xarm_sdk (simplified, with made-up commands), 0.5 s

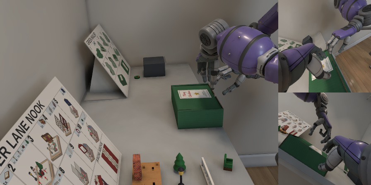R 414 -93 855, 75 8 -66, 66 7 75, 51, tips 15 14 125, 24 80 125, 6 80 125, -10 40 66. L 474 -22 906, -3 0 -100, -2 100 0, 54, tips 14 -12 124, 24 -81 125, 6 -82 125, -10 -41 66. Base. Camera 707 864 1273, 2 -92 -40, -100 1 -7
right.set_servo_cartesian([414.2, -92.7, 854.6, 131.4, -0.1, 96.2])
right.set_gripper_position(450)
right.move_thumb(14.9, 14.2, 124.6)
right.move_index(23.9, 80.0, 125.4)
right.move_middle(6.2, 80.0, 125.1)
right.move_ring(-9.8, 40.4, 66.0)
left.set_servo_cartesian([473.9, -22.2, 906.1, -179.9, -2.0, -179.1])
left.set_gripper_position(480)
left.move_thumb(14.4, -12.2, 124.0)
left.move_index(23.6, -80.9, 125.1)
left.move_middle(6.1, -81.8, 125.2)
left.move_ring(-10.0, -40.5, 66.2)
base.move(0.0, 0.0, 0.0)

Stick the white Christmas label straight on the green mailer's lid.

right.set_servo_cartesian([433.6, -181.1, 887.3, 135.5, 0.0, 111.8])
right.set_gripper_position(486)
right.move_thumb(14.9, 11.7, 124.6)
right.move_index(23.9, 82.1, 125.4)
right.move_middle(6.2, 81.9, 125.0)
right.move_ring(-9.9, 40.9, 65.7)
left.set_servo_cartesian([483.9, 71.9, 934.0, -179.9, -2.2, -179.1])
left.set_gripper_position(488)
left.move_thumb(14.6, -12.0, 124.0)
left.move_index(23.6, -81.0, 125.0)
left.move_middle(6.1, -81.7, 124.9)
left.move_ring(-10.0, -40.6, 65.5)
